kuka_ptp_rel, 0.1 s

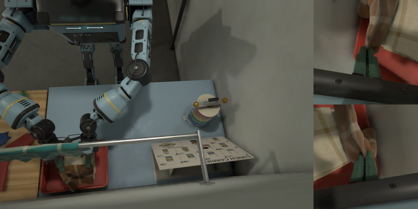R joints 110 31 -102 77 44 -36 -19, 738 -159 116, 75 21 -63, 65 -3 76, 3. L joints 113 -1 -108 58 47 -47 -9, 730 -44 119, 74 -13 -65, -66 1 -75, 2. Torso joints 404. Base. Camera 831 164 1106, -35 14 -93, 12 99 10

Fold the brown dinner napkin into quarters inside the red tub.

R: PTP_REL {A1 1.13, A2 0.10, A3 -1.91, A4 0.65, A5 2.94, A6 0.09, A7 -0.20}
R: GRIP(0.0)
L: PTP_REL {A1 -0.08, A2 0.05, A3 0.28, A4 0.43, A5 2.31, A6 -1.03, A7 -1.44}
L: GRIP(0.8)
